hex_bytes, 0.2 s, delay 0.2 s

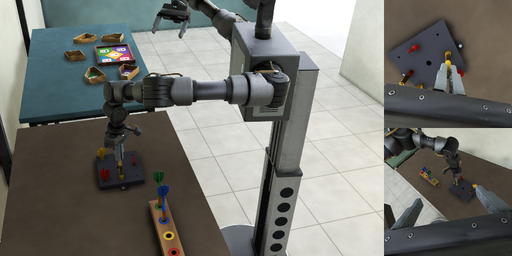R -88 542 1552, -32 61 -73, -91 1 41, 110. L -267 948 1261, 0 100 0, -42 0 -91, 7. Base. Camera 1077, 1 54 84, 100 -2 0

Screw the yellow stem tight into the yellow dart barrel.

800800800800800800000806801802802801D88FFF800800800
